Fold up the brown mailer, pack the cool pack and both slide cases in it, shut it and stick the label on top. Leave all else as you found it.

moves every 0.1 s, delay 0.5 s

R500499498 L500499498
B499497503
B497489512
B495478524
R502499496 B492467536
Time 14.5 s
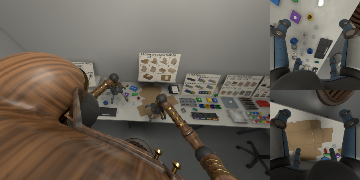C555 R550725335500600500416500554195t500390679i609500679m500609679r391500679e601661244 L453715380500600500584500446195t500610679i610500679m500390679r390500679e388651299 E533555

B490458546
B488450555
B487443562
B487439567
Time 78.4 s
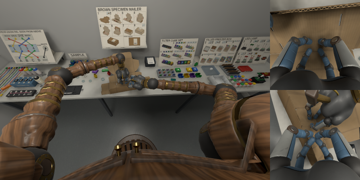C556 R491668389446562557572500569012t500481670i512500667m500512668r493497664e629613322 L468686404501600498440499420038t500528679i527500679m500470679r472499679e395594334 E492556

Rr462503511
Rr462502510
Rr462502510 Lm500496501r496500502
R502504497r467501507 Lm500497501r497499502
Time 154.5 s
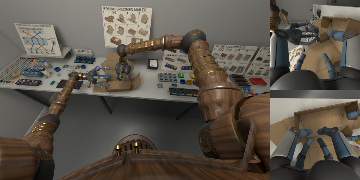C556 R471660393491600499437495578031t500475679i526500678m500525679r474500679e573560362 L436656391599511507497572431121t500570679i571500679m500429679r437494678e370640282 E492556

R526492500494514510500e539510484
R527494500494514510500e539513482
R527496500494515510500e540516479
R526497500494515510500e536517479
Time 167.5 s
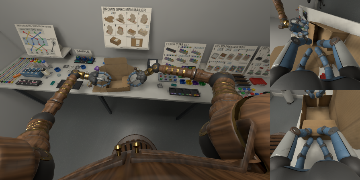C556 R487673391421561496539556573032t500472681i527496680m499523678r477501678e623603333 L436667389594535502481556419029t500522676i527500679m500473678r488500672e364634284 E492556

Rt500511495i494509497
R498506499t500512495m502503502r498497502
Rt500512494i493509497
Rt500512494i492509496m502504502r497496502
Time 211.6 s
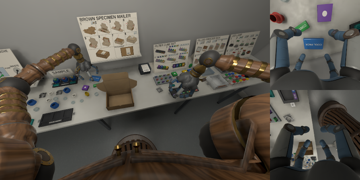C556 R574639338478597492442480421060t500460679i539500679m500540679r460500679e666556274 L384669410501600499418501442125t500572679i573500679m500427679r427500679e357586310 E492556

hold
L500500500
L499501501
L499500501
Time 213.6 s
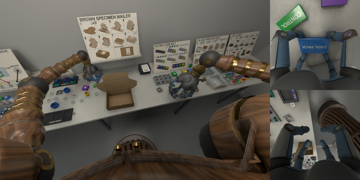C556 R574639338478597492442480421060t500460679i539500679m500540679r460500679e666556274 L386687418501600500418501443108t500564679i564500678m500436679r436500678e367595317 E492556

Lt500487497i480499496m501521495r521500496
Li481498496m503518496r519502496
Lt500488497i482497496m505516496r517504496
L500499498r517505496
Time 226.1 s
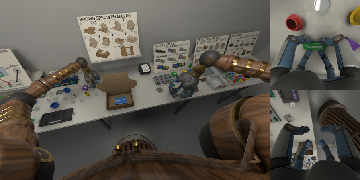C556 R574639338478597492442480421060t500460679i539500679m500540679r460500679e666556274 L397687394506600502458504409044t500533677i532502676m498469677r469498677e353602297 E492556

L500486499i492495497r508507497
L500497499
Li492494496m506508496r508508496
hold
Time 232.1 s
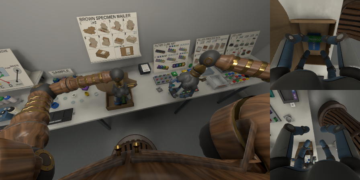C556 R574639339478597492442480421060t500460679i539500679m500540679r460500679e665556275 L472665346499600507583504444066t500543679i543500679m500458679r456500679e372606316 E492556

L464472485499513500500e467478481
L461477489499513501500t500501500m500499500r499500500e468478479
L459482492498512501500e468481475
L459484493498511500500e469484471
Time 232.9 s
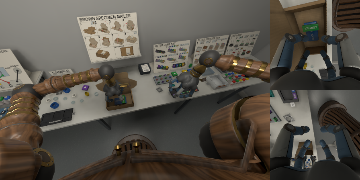C556 R574639338478597492442480421060t500460679i539500679m500540679r460500679e666556275 L458655340500600505571504430066t500543679i544500679m500457679r457500679e359598308 E492556

L452491495499511500500e476487459
L452493497498511500500
L452496498498510501500
L455497499499509501500
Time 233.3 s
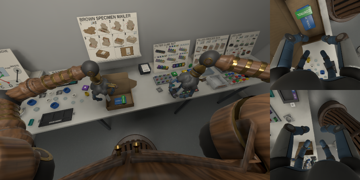C556 R574639339478597492442480421060t500460679i539500679m500540679r460500679e666556274 L440649337501600503558502418068t500544679i544500679m500457679r456500679e345592293 E492556

L472498499500506501500
L490499499
hold
hold
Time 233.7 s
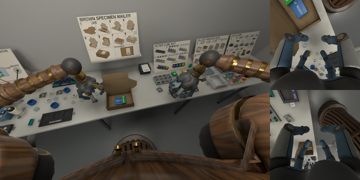C556 R574639339478597492442480421060t500460679i539500679m500540679r460500679e666556275 L420645336501600501543501410068t500544679i544500679m500456679r456500679e335587275 E492556

hold
hold
hold
L501500499
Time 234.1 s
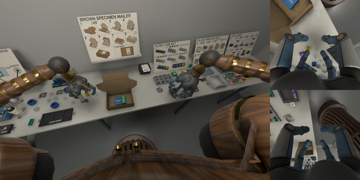C556 R574639339478597492442480421060t500460679i539500679m500540679r460500679e666556275 L407644336501600500534500406068t500544679i544500679m500456679r456500679e331585265 E492556

hold
L500500499
hold
hold
B500502500
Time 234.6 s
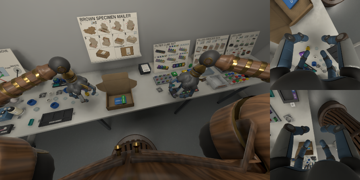C556 R574639339478597492442480421060t500460679i539500679m500540679r460500679e666556275 L407644335500600500534500406068t500544679i544500679m500456679r456500679e331585265 E492556

B500506500
B499512501
B498518502
B497525502
B496531502
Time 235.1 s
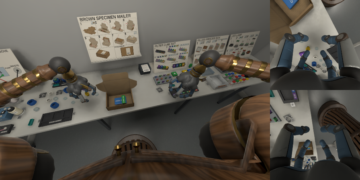C556 R574639339478597492442480421060t500460679i539500679m500540679r460500679e666556275 L407644335500600500535500406068t500544679i544500679m500456679r456500679e331585265 E492556

B495537502
B495542503
B494547504
B494552504
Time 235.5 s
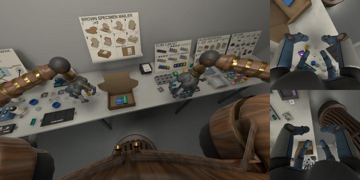C556 R573639339478597492442480421060t500460679i539500679m500540679r460500679e665556274 L407644335500600500535500406068t500544679i544500679m500456679r456500679e330585264 E492556

B493556504
B493560504
B492563505
B492566505
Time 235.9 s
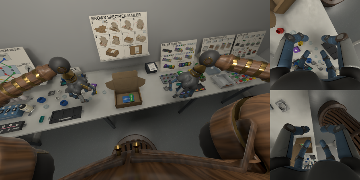C556 R574639339478597492442480421060t500460679i539500679m500540679r460500679e665556275 L407644335500600500535500406068t500544679i544500679m500456679r456500679e330585265 E492556

B492568505
B492570505
B491571505
B491571506
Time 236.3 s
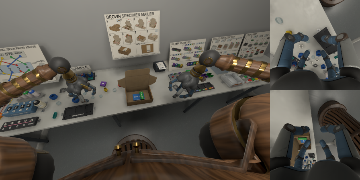C556 R574639339478597492442480421060t500460679i539500679m500540679r460500679e665556275 L407644335500600500535500406068t500544679i544500679m500456679r456500679e331585265 E492556

B491571506
B491570505
B491569505
B492567505
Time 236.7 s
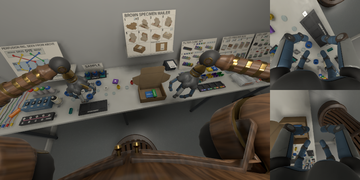C556 R574639339478597492442480421060t500460679i539500679m500540679r460500679e666556275 L407644335500600500535500406068t500544679i544500679m500456679r456500679e331585265 E492556

B493565505
B493562504
B493559504
B493555504
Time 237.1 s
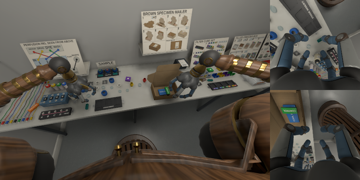C556 R574639339478597492442480421060t500460679i539500679m500540679r460500679e666556275 L407644335500600500535500406068t500544679i544500679m500456679r456500679e331585265 E492556

B494550504
B494545504
B495540503
B496535502
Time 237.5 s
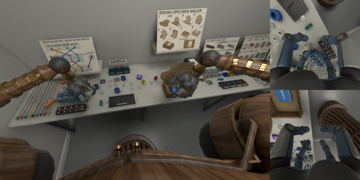C556 R574639339478597492442480421060t500460679i539500679m500540679r460500679e666556275 L408645336500600500535500406068t500544679i544500679m500456679r456500679e332585265 E492556

B497529502
B497523502
B498517501
B499510501
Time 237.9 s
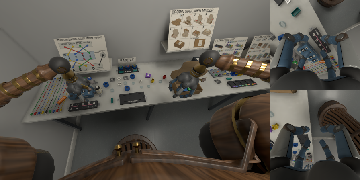C556 R574639339478597492442480421060t500460679i539500679m500540679r460500679e667556275 L408645336500600500535500406068t500544679i544500679m500456679r456500679e332585265 E492556

hold
hold
hold
hold
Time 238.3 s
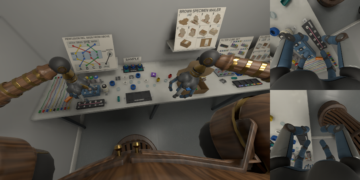C556 R574639339478597492442480421060t500460679i539500679m500540679r460500679e667556275 L408645336500600500535500406068t500544679i544500679m500456679r456500679e332585265 E492556

hold
hold
L490500499500508500500
L482500500500515500500
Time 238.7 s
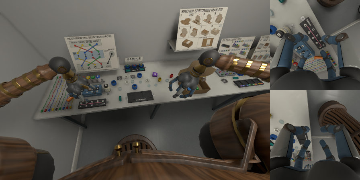C556 R574639339478597492442480421060t500460679i539500679m500540679r460500679e666556275 L408644336500600500535500406068t500544679i544500679m500456679r456500679e332585265 E492556

L479500500500518500500
L479500501500518500500
L478501502500518500500
L478502503500518500500
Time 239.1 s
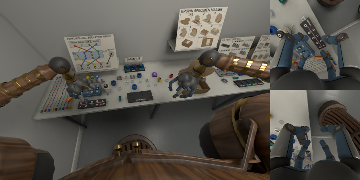C556 R574639339478597492442480421060t500460679i539500679m500540679r460500679e666556275 L407644335500600500535500406068t500544679i544500679m500456679r456500679e331585265 E492556

L478502503500518500500e497494490
L478502503501518501500e497491491
L478503504501518501500
L478504504500518500500
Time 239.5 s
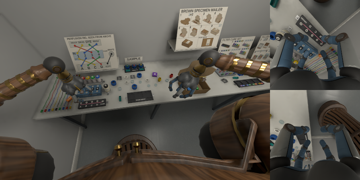C556 R574639339478597492442480421060t500460679i539500679m500540679r460500679e666556275 L399645336500600500510500401068t500544679i544500679m500456679r456500679e329583259 E492556

L478504505500518500500
L477505505500518500500
L477505505500518501500
L477505506501518501500
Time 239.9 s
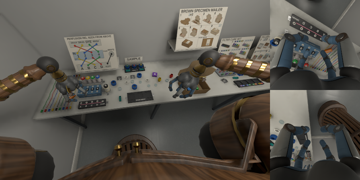C556 R574639339478597492442480421060t500460679i539500679m500540679r460500679e666556275 L390646338500600500482500402068t500544679i544500679m500456679r456500679e328581254 E492556

L477506507501518500500
L477507507500518500500e499497498
L477508507500518501500e500497502
L477508507500518501500e500498502
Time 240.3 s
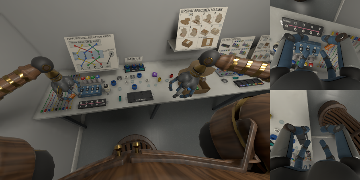C556 R574639339478597492442480421060t500460679i539500679m500540679r460500679e666556275 L380648340501600500456500410068t500544679i544500679m500456679r456500679e327580250 E492556

L477509507501518500500e500499500
L477509507501518500500
L477510508501518501500
L477511508500517501500
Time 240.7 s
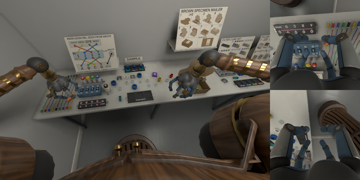C556 R574639339478597492442480421060t500460679i539500679m500540679r460500679e666556275 L370651344501600500433500426068t500544679i544500679m500456679r456500679e327579248 E492556

L476513508500516501500
L476516508500513500500
L477527509501507500500
L479535510501502501500e504515509
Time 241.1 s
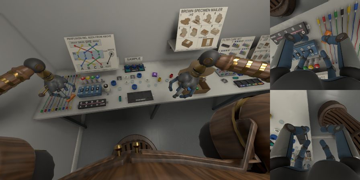C556 R574639339478597492442480421060t500460679i539500679m500540679r460500679e666556275 L359655347501600500415501447068t500544679i544500679m500456679r456500679e327579248 E492556

L487525506
L495508501
hold
hold
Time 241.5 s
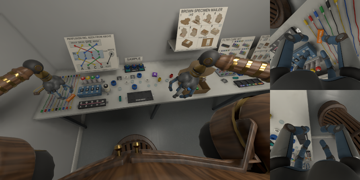C556 R574639339478597492442480421060t500460679i539500679m500540679r460500679e666556275 L349662351501600499405500469068t500544679i544500679m500456679r456500679e327581250 E492556

hold
hold
L501499500
hold
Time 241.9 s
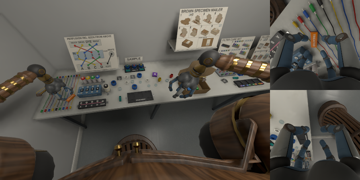C556 R574639339478597492442480421060t500460679i539500679m500540679r460500679e666556274 L343672354500600499404500471068t500544679i544500679m500456679r456500679e329585252 E492556

L501499500
hold
hold
hold
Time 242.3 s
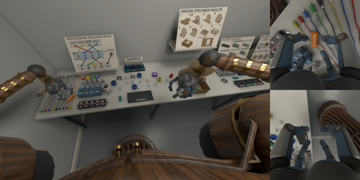C556 R574639339478597492442480421060t500460679i539500679m500540679r460500679e666556275 L342672354500600500404500471068t500544679i544500679m500456679r456500679e328585252 E492556

L501515497500501500500i499500500
L501530496
L502532496
L501524498t500496500i497500500m500503500r503500500
L501517498t500497499i497500499m500503499r503500499e502507503
L500511499t500494498i492500498m500508498r509500498
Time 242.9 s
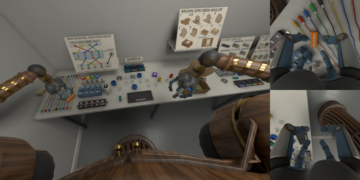C556 R574639339478597492442480421060t500460679i539500679m500540679r460500679e666556275 L343672354500600500404500471068t500544679i544500679m500456679r456500679e328585252 E492556

L500505499t500499500i499500500m500501500r501500500
Lt500496499i495500499m500505499r505500499
Lt500493498i491500497m500509497r509500497
Lt500490497i487500495m500513495r513500495
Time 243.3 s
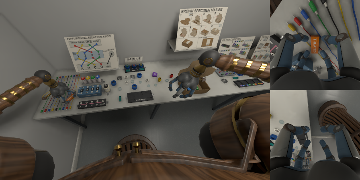C556 R574639339478597492442480421060t500460679i539500679m500540679r460500679e666556275 L343684353500600499404500471067t500543679i543500679m500456679r456500679e330593252 E492556

L501498499i489500496m500511496r511500496
L501492499t500493498
L500484499i492502497r508498497
L500472499i493504498m497506498r506496498
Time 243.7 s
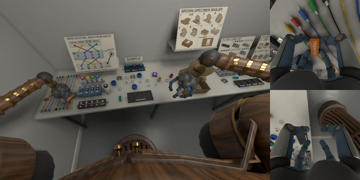C556 R574639339478597492442480421060t500460679i539500679m500540679r460500679e666556275 L343687353500600500404500471058t500539678i539500678m500461678r461500678e330593252 E492556

L500465499i493506498m496506498r506495498
L501476499i493506497
L500492499m495506498
L500499500
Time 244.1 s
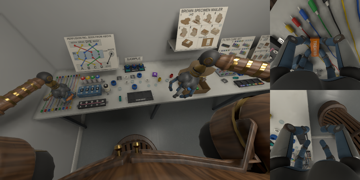C556 R574639339478597492442480421060t500460679i539500679m500540679r460500679e666556275 L343686353500600500404500471044t500533677i532498676m502469676r469502676e330593252 E492556

Li493507497r506494498
L501496498e499494501
L503477494
L506458491i493508497m494506497r506493497
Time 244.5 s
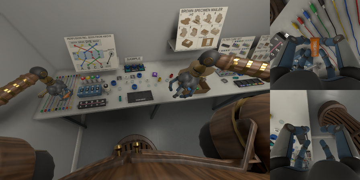C556 R574639339478597492442480421060t500460679i539500679m500540679r460500679e666556275 L343675353500600500404500471044t500532677i532498676m502469676r469502676e329587251 E492556

L510459492500498500500
L515470496500494499500
L520480500500491499500i493509497e500491507
L525485502499488500500e501494512
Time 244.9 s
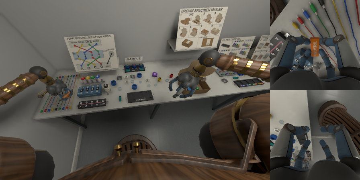C556 R574639339478597492442480421060t500460679i539500679m500540679r460500679e666556275 L343674353500600500404500471044t500532677i531498676m502469676r469502676e329586251 E492556

L531488502499487500500i493510497m493506498r506492497e502497515
L537490502500487500500e502499514
L543490503500487500500e503500518
L548491504500488499500e505501524
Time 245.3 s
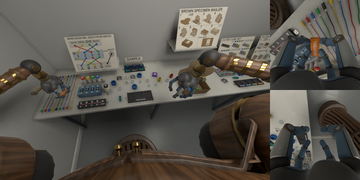C556 R574639339478597492442480421060t500460679i539500679m500540679r460500679e666556275 L347659351500600500405500467044t500532677i531498676m502469676r469502676e327580249 E492556

L551493505500488499500t500494497m492506497r506491497e507501529
L553494505500489500500
L554495505500490500500
L554496505500490499500
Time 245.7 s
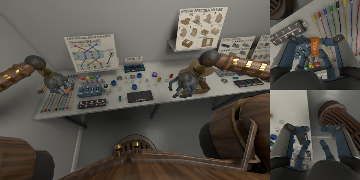C556 R574639339478597492442480421060t500460679i539500679m500540679r460500679e666556275 L360654352500600500413499450044t500533677i532499676m502469676r469501676e327578253 E492556

L554498505500490499500m491506497e514506536
L553498505500491499500e516502538
L553498505500492499500
L550498505500492499500
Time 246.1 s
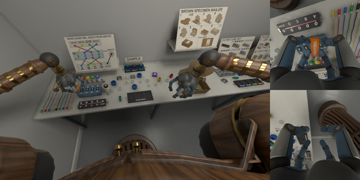C556 R574639339478597492442480421060t500460679i539500679m500540679r460500679e666556275 L382651354499600500424499435044t500532677i532499676m502469676r469501676e330578264 E492556

L531499503
hold
hold
hold
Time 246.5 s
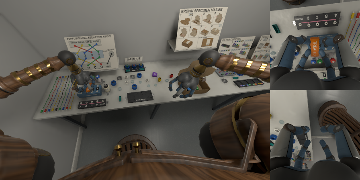C556 R574639339478597492442480421060t500460679i539500679m500540679r460500679e666556275 L406650357500600500434500424044t500532677i532499676m502468676r469501676e336580280 E492556

hold
L500500499
L500500499
hold
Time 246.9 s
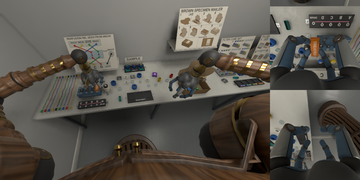C556 R574639338478597492442480421060t500460679i539500679m500540679r460500679e665556274 L419649358500600500440499420044t500532677i532499676m502468676r469501676e341582290 E492556

hold
hold
B499497500
B498492500
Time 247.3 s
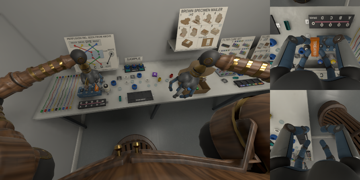C556 R574639339478597492442480421060t500460679i539500679m500540679r460500679e666556275 L419649359500600500440500420044t500532677i532499676m502468676r469501676e341582290 E492556

B497486499
B496480499
B494474499
L502499499 B492469499
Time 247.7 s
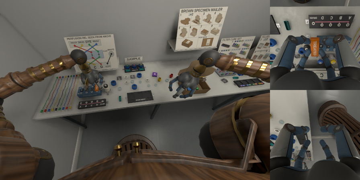C556 R574639339478597492442480421060t500460679i539500679m500540679r460500679e666556274 L419649358500600500440500420044t500532677i532499676m502468676r469501676e341582289 E492556

B491464498
B491460498
B490455498
B488451498
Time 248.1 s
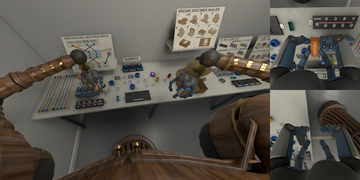C556 R574639338478597492442480421060t500460679i539500679m500540679r460500679e665556274 L420650358501600500440500420044t500532677i532499676m502468676r469501676e340582289 E492556

B487447498
B487444498
B486441497
B485439497
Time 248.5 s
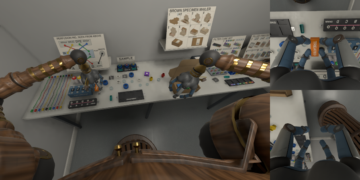C556 R574639339478597492442480421060t500460679i539500679m500540679r460500679e664556275 L419649358501600500440500420044t500532677i532499676m502468676r469501676e339582290 E492556

B485437497
B485435497
B485434497
B484433497
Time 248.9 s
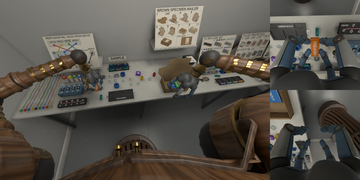C556 R574639338478597492442480421060t500460679i539500679m500540679r460500679e663556275 L419650358501600500440500420044t500532677i532499676m502468676r469501676e338582289 E492556

B484433497
B484434497
B485435497
B485436497
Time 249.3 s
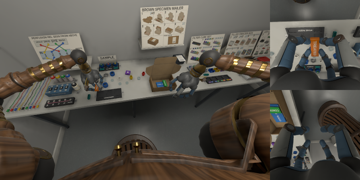C556 R574639339478597492442480421060t500460679i539500679m500540679r460500679e662556275 L419650358500600500440500420044t500532677i532499676m502468676r469501676e337582289 E492556

B485438498
B486441498
B487444497
B488447497
